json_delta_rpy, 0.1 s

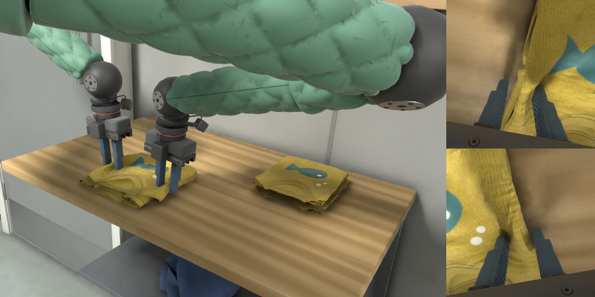R 635 -85 846, 0 9 -100, 0 -100 -9, 30. L 634 93 847, 0 -9 -100, 1 -100 9, 30. Base. Camera -14 -658 1283, 78 51 -37, 56 -82 5

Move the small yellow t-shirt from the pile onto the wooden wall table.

{"right": {"position": {"x": -0.2, "y": -7.3, "z": -0.1}, "rotation": {"roll": -0.6, "pitch": -0.2, "yaw": 0.0}}, "left": {"position": {"x": -0.5, "y": 7.0, "z": 0.5}, "rotation": {"roll": 0.6, "pitch": 0.0, "yaw": 0.1}}}
